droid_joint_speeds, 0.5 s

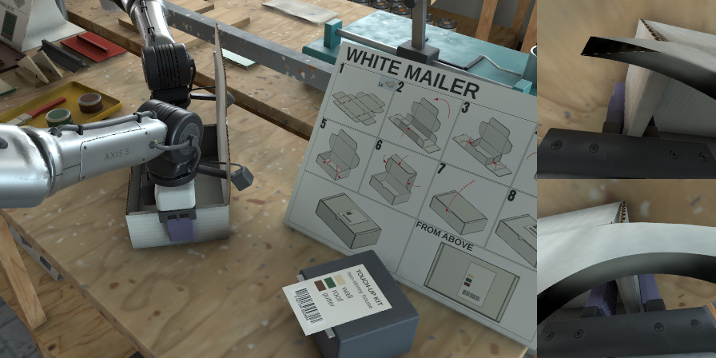R joints 51 33 -91 93 55 -70 50, 443 -149 31, 0 1 -100, 28 -96 -1, 28. L joints 30 22 -70 96 35 -88 81, 379 59 20, 0 0 -100, 27 -96 0, 9. Torso joints 541. Base. Camera 660 -738 604, -11 78 -62, 99 13 0

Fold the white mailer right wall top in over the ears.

[0.01, 0.02, 0.01, 0.02, 0.01, -0.02, 0.00, 0.91, 0.00, 0.01, 0.00, 0.00, 0.00, 0.00, 0.00, 0.93, 0.000, 0.000, 0.000, 0.000]
